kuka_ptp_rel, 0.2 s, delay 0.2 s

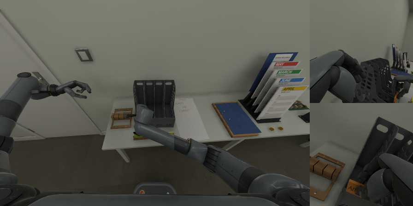R joints 30 12 -61 94 -4 -70 79, 536 118 164, 8 26 -96, 100 0 8, 1, tips 16 39 123, 24 56 125, 6 56 124, -13 42 57. L joints 32 65 -16 53 142 -87 -40, 569 407 331, -16 -80 -57, -81 44 -39, 22, tips 16 -27 123, 25 -66 124, 6 -66 125, -13 -40 66. Torso joints 749. Base. Head 1 48. Camera 129 1 743, 67 1 -74, 1 -100 0

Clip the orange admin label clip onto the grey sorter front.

R: PTP_REL {A1 -1.16, A2 0.87, A3 0.32, A4 0.32, A5 0.14, A6 2.77, A7 0.30}
R: GRIP(0.0)
L: PTP_REL {A1 -0.17, A2 0.11, A3 0.04, A4 0.29, A5 0.09, A6 0.14, A7 0.06}
L: GRIP(22.2)
